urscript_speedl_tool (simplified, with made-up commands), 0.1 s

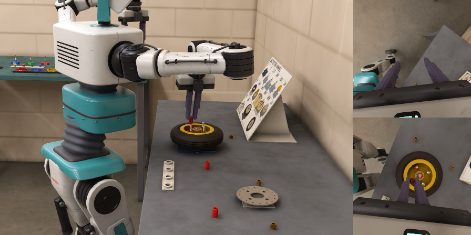R 65 506 1636, -6 97 23, 97 0 26, 15. L -181 335 2066, 0 100 0, 77 0 64, 76. Base. Camera 1486, 1 30 95, 100 -2 0

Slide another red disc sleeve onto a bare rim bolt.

right: speedl(in_tool([-0.019, 0.004, 0.037, 0.00, 0.00, 0.00]), a=5)
right: rq_move(255)
left: speedl(in_tool([0.000, 0.000, 0.000, 0.00, 0.00, 0.00]), a=5)
left: rq_move(104)
set_base([0.000, 0.000, 0.00])
